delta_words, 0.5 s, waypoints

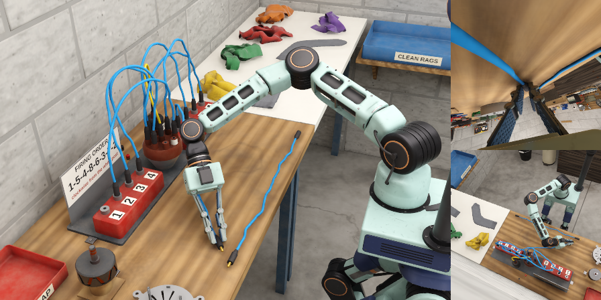R -39 902 937, 23 64 -73, 96 0 29, 14. Base. Camera 924, -1 56 83, 100 2 0

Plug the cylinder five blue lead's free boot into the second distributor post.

R up 3 away 1 tipaway 1 ccw 1 tipleft 1 close 14
